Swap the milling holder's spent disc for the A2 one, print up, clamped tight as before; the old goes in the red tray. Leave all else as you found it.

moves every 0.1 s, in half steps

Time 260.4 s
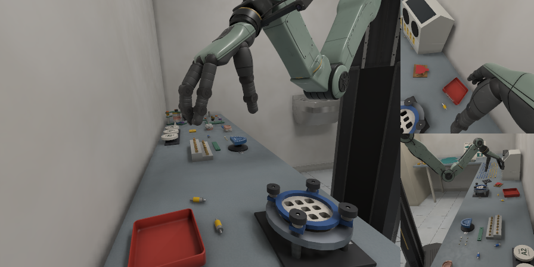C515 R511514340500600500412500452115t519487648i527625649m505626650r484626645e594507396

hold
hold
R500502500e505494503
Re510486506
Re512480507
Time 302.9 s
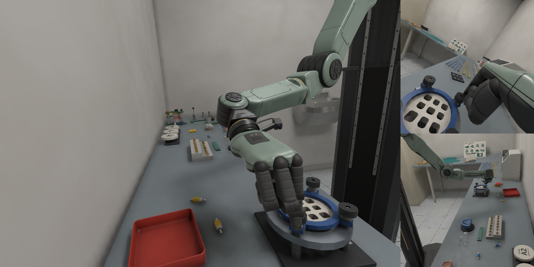C515 R533555313514590459507458410000t527552597i523559649m508553590r486548580e592498402

R552502538i499501501
R527502559i500497499
R491500557
R463500529i501491497
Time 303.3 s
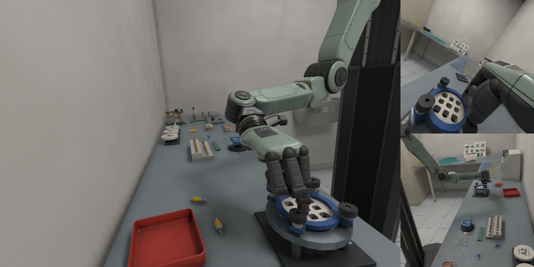C515 R537555322514590459507458410000t527553597i523558649m508553589r486548580e600504407

R447500493i500496499
R459502463i500499500
R486500448i499503501
R516500456i499507502
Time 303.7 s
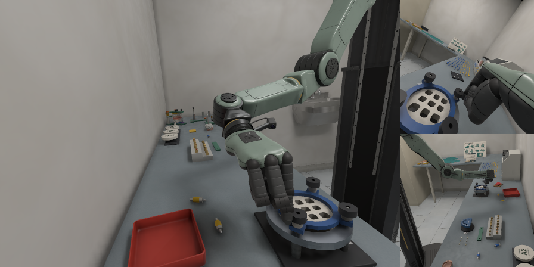C515 R530556315514590459506458410000t527552597i524555648m508553590r486548580e590497402

R540498481
R551500515i499504501
R544502548i500501500
R518502561i501496499
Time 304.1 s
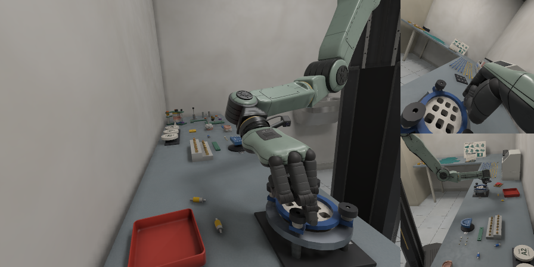C515 R539555318514590459507458409000t527553597i522564651m508553589r486548580e598503405

R483502550
R457502519i500497499
R451502481
R464502466
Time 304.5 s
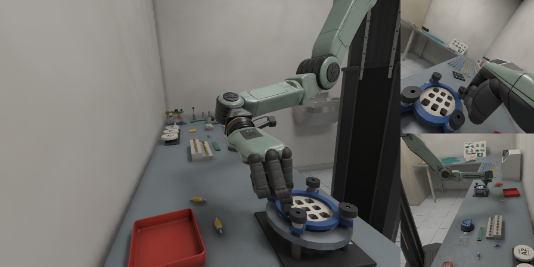C515 R530555320514590459506458410000t527552597i524554648m508553589r486548580e593500406

R486498476i499503501
Ri499503501
Ri499503501
hold
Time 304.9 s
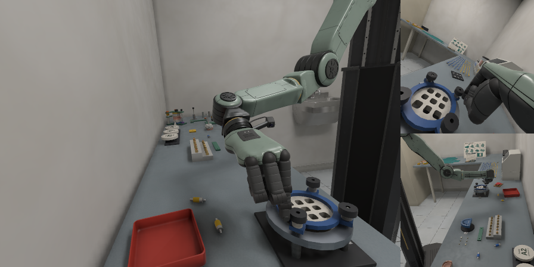C515 R529555318514590459506458410000t527552597i523557649m508553589r486548580e590497403

R506500490i499503501
R513500468
R526500466
R543500492
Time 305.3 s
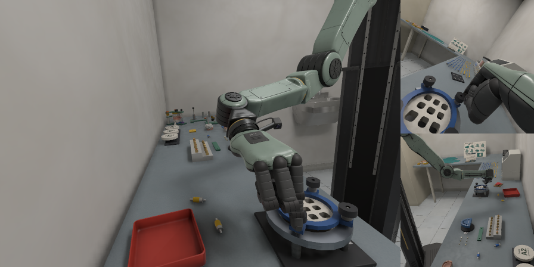C515 R533555313514590459507458409000t527553597i523560650m508553590r486548580e591497401

R547500527
R532500553
R507500557i501493498
R473500540i502489497
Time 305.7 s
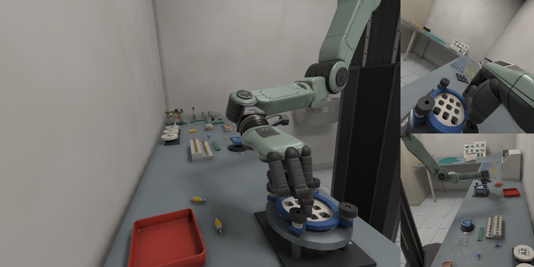C515 R538555322514590459507458410000t527553597i523560650m508553589r486548580e600504407

R452500507i501495498
R450500470i500497499
R473500450i500499500
R504498447i500502501
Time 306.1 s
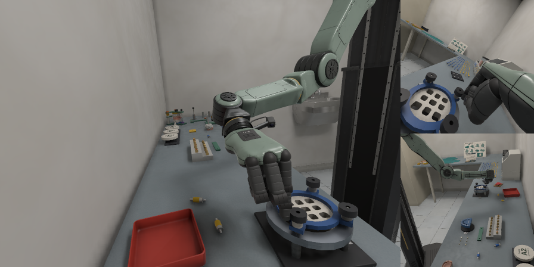C515 R529555316514590459506458410000t527552597i524554648m508553590r486548580e590498403

R532500468i499503501
R549500502i499504501
R549500532
R529500555i500498499
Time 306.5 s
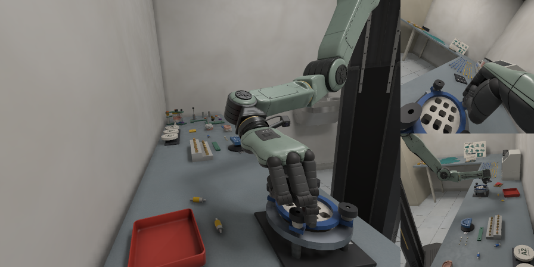C515 R538555317514590459507458410000t527553597i522567651m508553590r486548580e598502405

R496500560i502490497
R460502546i502486496
R463500525i501495499
R511502504i500499500
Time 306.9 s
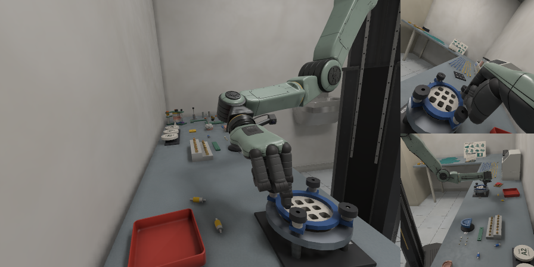C515 R533555325514590459506457410000t527553597i523556649m508553589r486548580e596502408

R548500484i500502501
R550498464
R526498450
R493502443
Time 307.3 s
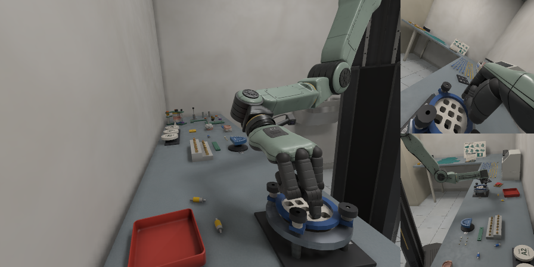C515 R542555316514590459507458409000t527553597i524557649m508553590r486548580e602505407

R492502454
R524502482
R556502502
R567500508
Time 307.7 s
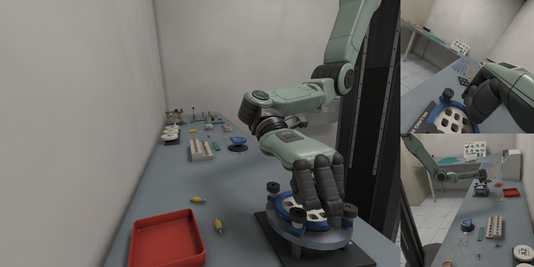C515 R548556313514590459507458409000t527553597i524557649m508553589r486548580e605506405

R564502513
R560504525
R549502539
R534502554i500496499
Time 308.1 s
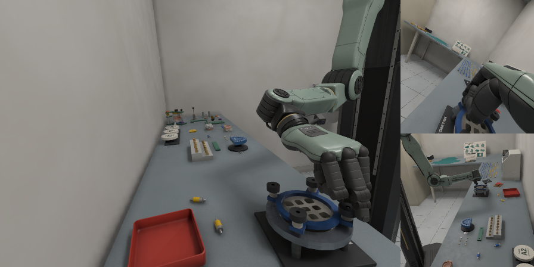C515 R560556318514590459507458410000t527553597i522566651m508553589r486548580e618511412

R507502557i500494498
R471500539i501490497
R453500506
R453502469i500499500
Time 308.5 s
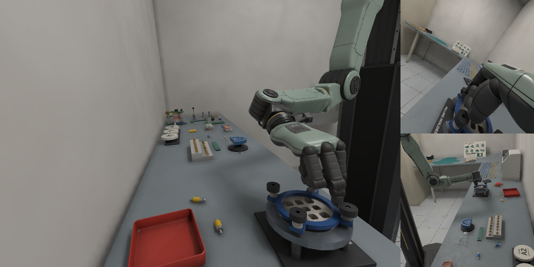C515 R554556324514590459506457410000t527553597i524555648m508553589r486548580e617511414

R473502450
R502498448
R528498467i499506502
R547500499i499504501
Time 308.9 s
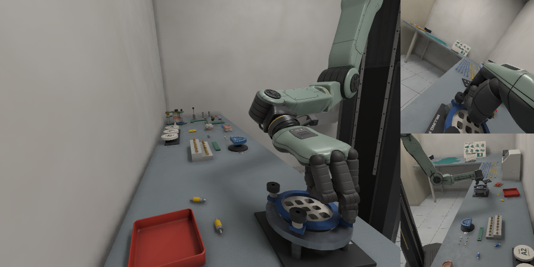C515 R555556315514590459507458410000t527553597i523561650m508553590r486548580e612509410

R548500529
R532502553
R503502557i501496499
R468500537i501494499
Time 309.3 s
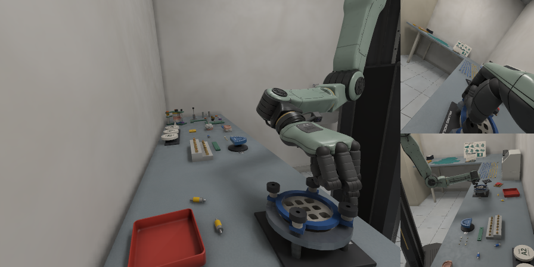C515 R560555324513590459507458410000t527553597i523559649m508553589r486548580e620512415

R452500503i500498500
R460502466
R478500449
R505500450
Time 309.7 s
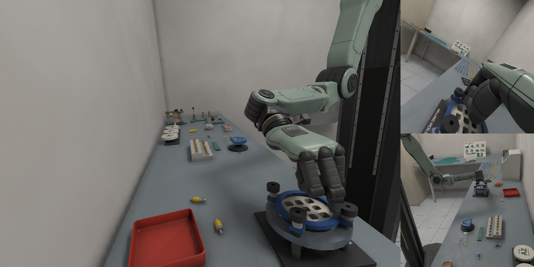C515 R552556318514590459506458410000t527552597i524555648m508553590r486548580e612509411

R521500463i499504501
R519500483i499503501
hold
Ri500502501
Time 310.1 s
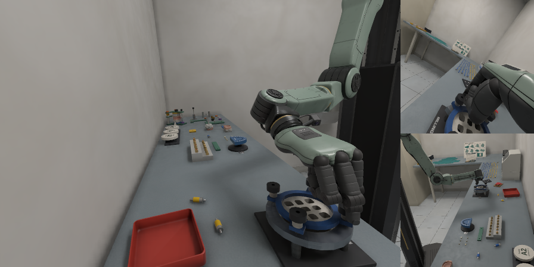C515 R555556314514590459507458409000t527553597i523559649m508553589r486548580e612509409

hold
R510500506
R530500519
R539500536i500499500
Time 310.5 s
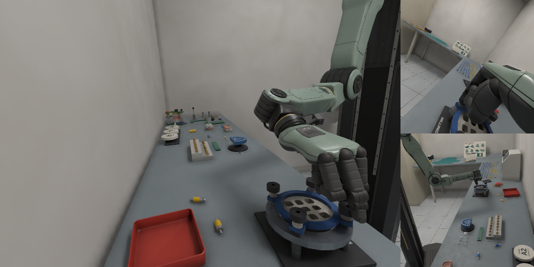C515 R558555316514590459507458410000t527553597i522565651m508553589r486548580e616510411

R527502554
R497500554i500494498
R466500531i500493498
R452500496i500495499
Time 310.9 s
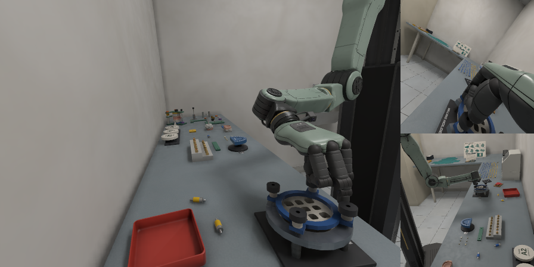C515 R557555325514590459507457410000t527553597i523559649m508553589r486548580e619512415

R456500464i500496499
R477500448i500498499
R507500451i499503501
R534500473
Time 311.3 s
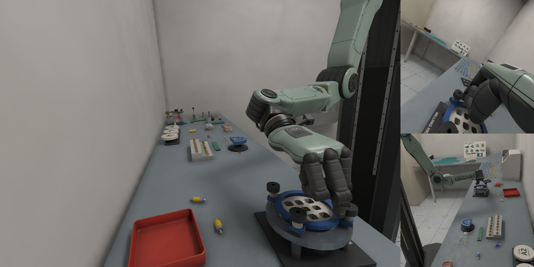C515 R553555316514590459506458410000t527553597i524555648m508553590r486548580e611509410

R553500504
R550500533i500499500
R529500555i501494498
R495500554i501490497
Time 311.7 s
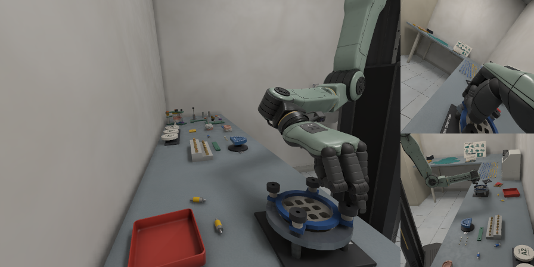C515 R561555323513590459507458409000t527553597i523559649m508553589r486548580e620512414

R463500529i501493498
R455502495i500501500
R463502460
R484500447
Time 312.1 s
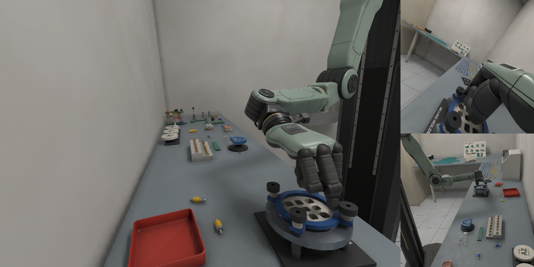C515 R552555320514590459506458410000t527551597i524554648m508553590r486548580e613510412

R513500452i499505502
R534500476i499503501
R552500509i499503501
R547500538
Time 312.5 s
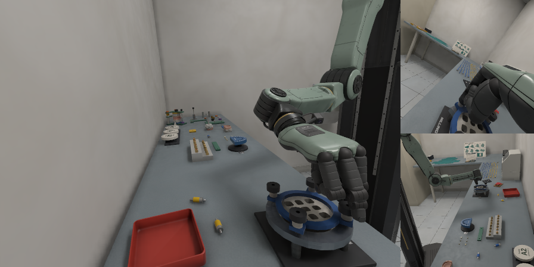C515 R558555317514590459507458410000t527553597i522566651m508553590r486548580e616510411

R526502556i501495499
R494502552i501494498
R462500527i501493498
R445500492i500495498
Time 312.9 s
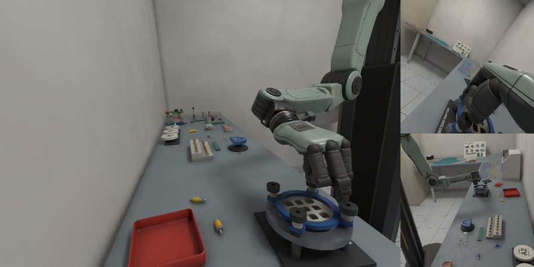C515 R556555325514590459507457410000t527553597i523557649m508553589r486548580e618512415

R445500460i501495498
R460488452i500497499
R484460475i500498500
R498450496i500500501
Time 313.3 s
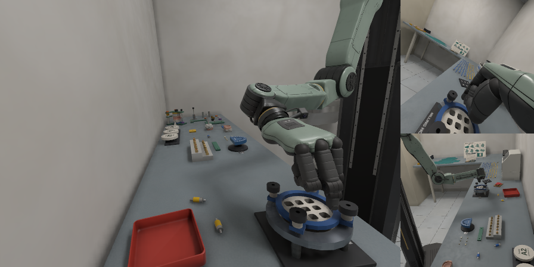C515 R549550317514590459507458410000t527553597i524555648m508553589r486548580e609508409

R502470504i500502501
Ri500503501
R499502497i500502501
Ri500501500
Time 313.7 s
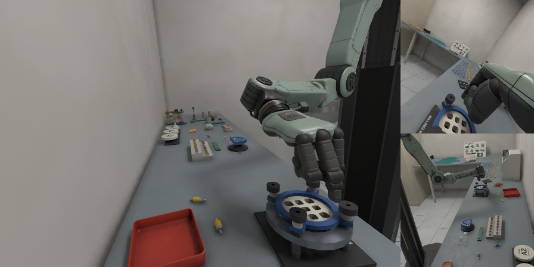C515 R549548317514590459507458410000t527553597i524557649m508553589r486548580e609508409

hold
hold
Ri500499500
hold
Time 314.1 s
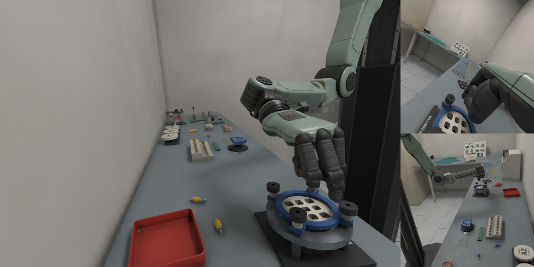C515 R549548318514590459507458410000t527553597i524557649m508553589r486548580e609508409

Ri500499500
Ri500501500
Rt500500502i499503501
Rt500500514i498518504
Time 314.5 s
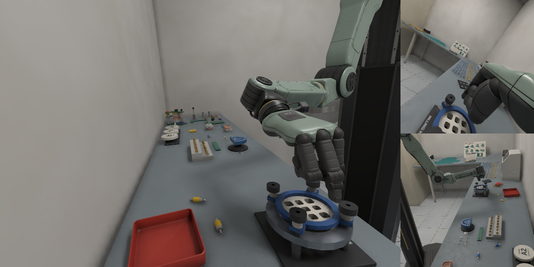C515 R549548318514590459507458410000t527553598i523558649m508553589r486548580e609508409

Rt497484541i496542505
Rt494452550i497555501
Rt494439535i498552496
Rt496455512
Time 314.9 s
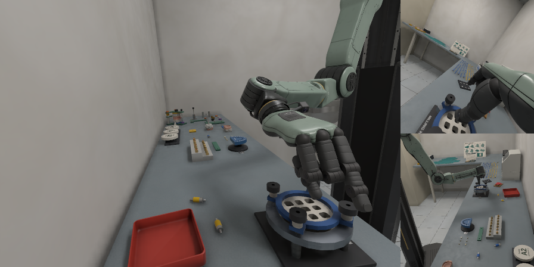C515 R549548317514590459507458410064t521502650i520617651m508553589r486548580e609508409

Rt498477498
Rt499490498
hold
hold
hold
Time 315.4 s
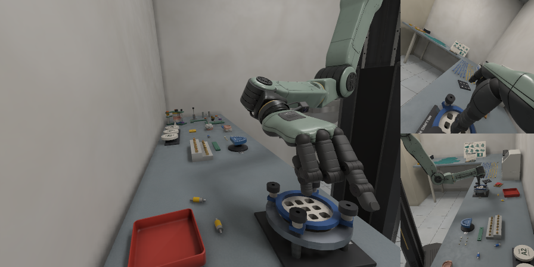C515 R549548318514590459507458410082t519487648i520623649m508553589r486548580e609508409

R506502501506526494500t500502501i500497501
R511502501510552490500t500506501i500493501
R515500502509560489500t500509501i500490501
R513498501507554492500t500512501i500490500
